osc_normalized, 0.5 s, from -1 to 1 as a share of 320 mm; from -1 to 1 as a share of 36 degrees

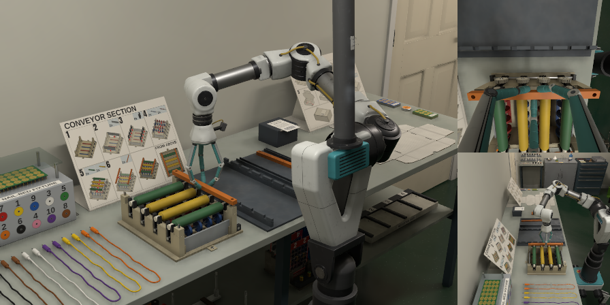R 501 48 120, -1 -1 -100, -86 51 0, 21, tips 0 -16 199, 13 7 199, -17 10 200. Base. Camera -959 1253 1033, 69 -61 -39, -66 -75 1

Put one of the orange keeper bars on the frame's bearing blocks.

[0.000, 0.000, -0.014, 0.000, 0.000, 0.000, 0.93, 0.000, 0.000, 0.000, 0.000, 0.000, 0.000, 0.000, 0.000, 0.000, 0.000, 0.000, 0.000]
